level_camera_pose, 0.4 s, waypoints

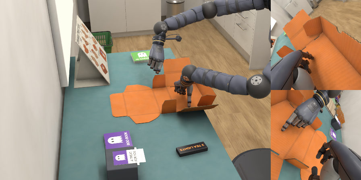R 68 852 1659, -26 96 -1, 4 0 -100, 12, tips 17 28 106, 18 66 108, 6 43 75, -10 40 66, -21 39 60. L 208 940 1532, -1 100 -1, 13 -1 -99, 75, tips 15 14 122, 15 -109 122, 6 -44 74, -10 -41 66, -22 -39 60. Base. Camera 952, -2 50 87, 100 4 0
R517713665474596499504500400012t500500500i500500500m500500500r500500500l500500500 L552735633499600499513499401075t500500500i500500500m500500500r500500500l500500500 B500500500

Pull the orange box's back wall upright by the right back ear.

R517713665474597499504500400012r499500500 L552738632500600499513499401059t498494502i501518505m501500500
